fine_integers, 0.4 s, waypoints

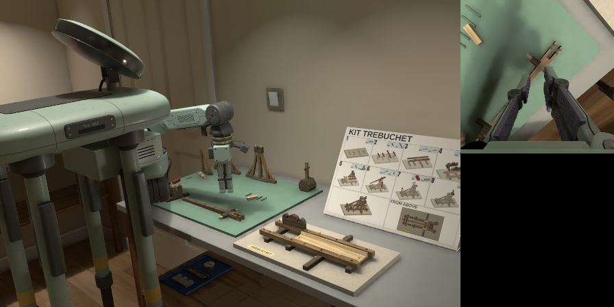R 489 -55 935, 0 -1 -100, -78 -62 0, 21. Base. Camera -460 -1110 1454, 65 71 -28, 71 -69 -8
48895,-5536,93547,28256,-13600,114,2139,0,0,0

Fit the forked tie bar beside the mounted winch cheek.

48387,11277,93113,30525,-7380,12,2139,7,2,1
